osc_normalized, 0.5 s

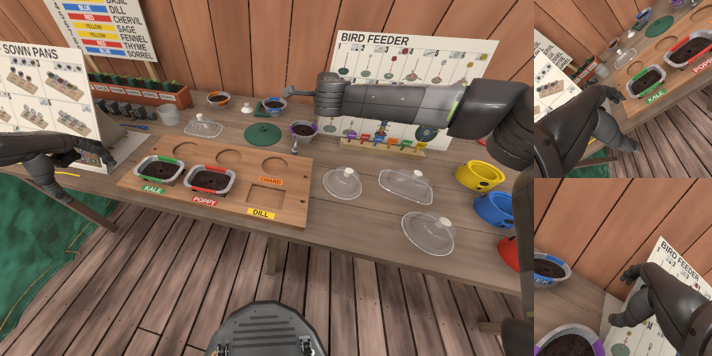R 751 -205 102, 55 -16 -82, 79 -22 57, 70, tips 15 4 125, 24 89 125, 6 89 125, -10 40 66, -21 39 60. L 428 357 104, 3 -2 -100, -95 30 -4, 88, tips 15 5 124, 24 -98 125, 6 -98 125, -10 -40 66, -22 -39 60. Base. Camera 175 -2 394, 63 -4 -77, -4 -100 1

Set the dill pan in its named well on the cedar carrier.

[-0.090, -0.327, 0.001, 0.000, 0.000, 0.000, -0.45, 0.000, 0.000, 0.000, 0.000, 0.000, 0.000, 0.000, 0.000, 0.000, 0.000, 0.000, 0.000, 0.000, 0.000, 0.000, 0.000, 0.000, 0.000, 0.000, 0.000, 0.000, -0.83, 0.000, 0.000, 0.000, 0.000, 0.000, 0.000, 0.000, 0.000, 0.000, 0.000, 0.000, 0.000, 0.000, 0.000, 0.000, 0.000, 0.000, 0.000]
